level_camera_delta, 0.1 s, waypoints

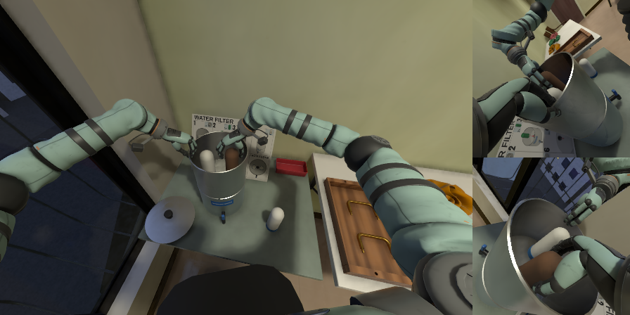R -15 428 411, 1 100 0, -100 1 -2, 58, tips 13 4 104, 18 75 106, 4 74 106. L -161 401 387, 14 99 2, -98 14 -16, 0, tips 13 -35 104, 18 -44 105, 3 -43 105. Base. Camera 729, 1 73 68, 100 -1 0

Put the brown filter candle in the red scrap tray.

R499500499500547501501t500499500i501500500m500501500 L500500500500500500500t505462474i498527482m502519487 B500500500
